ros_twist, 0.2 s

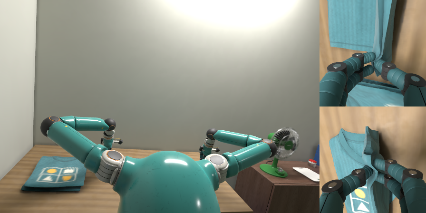R 468 -359 105, 32 -2 -95, -95 5 -32, 0, tips 0 -8 145, 12 8 146, -12 7 146. L 504 248 105, 31 -2 -95, -95 6 -31, 0, tips 0 11 145, 12 -4 147, -12 -4 146. Base. Camera -681 251 669, 96 -23 -18, -21 -97 14

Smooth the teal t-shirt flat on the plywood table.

right_twist: {linear: {x: -0.072, y: 0.006, z: -0.073}, angular: {x: 0.00, y: -0.02, z: 0.00}}
right_gripper: {position: 0.000}
right_thumb: {thumb_x: 0.000, thumb_y: 0.000, thumb_z: 0.000}
right_index: {index_x: 0.000, index_y: 0.000, index_z: 0.000}
right_middle: {middle_x: 0.000, middle_y: 0.000, middle_z: 0.000}
left_twist: {linear: {x: -0.072, y: 0.004, z: -0.073}, angular: {x: 0.01, y: -0.03, z: 0.00}}
left_gripper: {position: 0.000}
left_thumb: {thumb_x: 0.000, thumb_y: 0.000, thumb_z: 0.000}
left_index: {index_x: 0.000, index_y: 0.000, index_z: 0.000}
left_middle: {middle_x: 0.000, middle_y: 0.000, middle_z: 0.000}
cmd_vel: {linear: {x: 0.000, y: 0.000}, angular: {z: 0.00}}
